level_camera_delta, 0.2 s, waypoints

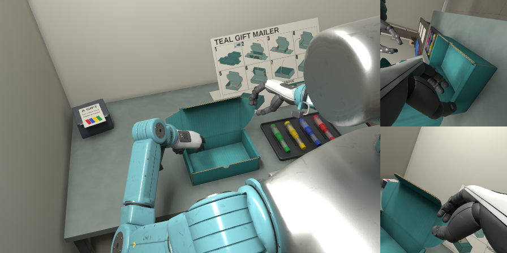R 154 627 767, -54 82 19, -42 -46 78, 19, tips 15 30 124, 21 65 125, 4 64 125. L -61 740 712, -11 88 47, -97 0 -23, 32, tips 15 -25 124, 21 -74 125, 5 -69 126. Base. Camera 1666, -5 67 74, 100 7 0

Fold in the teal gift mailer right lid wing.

R512513514481498503495t500502499i500496500m500498500 L536487493499501497523t500514500i500488500m499486500 B500500500
